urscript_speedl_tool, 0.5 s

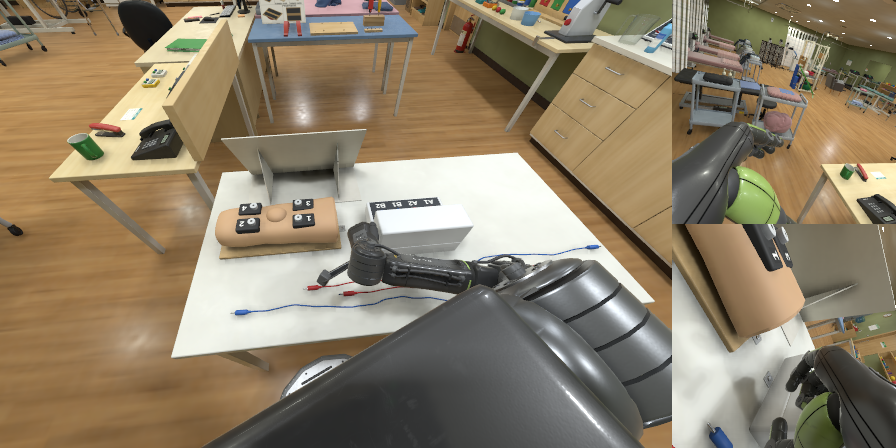R 87 572 348, 38 89 24, -31 -12 94, 18, tips 17 24 106, 17 70 108, 6 43 74, -10 40 66, -21 39 60. L -546 61 97, -22 54 81, 98 16 15, 96, tips 15 12 123, 21 -106 124, 4 -106 125, -13 -107 122, -28 -104 102. Base. Head -27 53. Camera 649, 0 80 60, 100 0 0

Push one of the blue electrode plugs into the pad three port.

speedl(in_tool([0.013, -0.067, 0.015, 0.34, 0.12, 0.22]), a=5) # right
rq_move(207) # right
set_thumb([0.000, 0.000, 0.000]) # right
set_index([0.000, 0.000, 0.000]) # right
set_middle([0.000, 0.000, 0.000]) # right
set_ring([0.000, 0.000, 0.000]) # right
set_little([0.000, 0.000, 0.000]) # right
speedl(in_tool([0.000, 0.000, -0.001, 0.00, 0.00, 0.00]), a=5) # left
rq_move(0) # left
set_thumb([0.000, 0.000, 0.000]) # left
set_index([0.000, 0.000, 0.000]) # left
set_middle([0.000, 0.000, 0.000]) # left
set_ring([0.000, 0.000, 0.000]) # left
set_little([0.000, 0.000, 0.000]) # left
set_base([0.000, 0.000, 0.000])
set_head([0.00, 0.00])
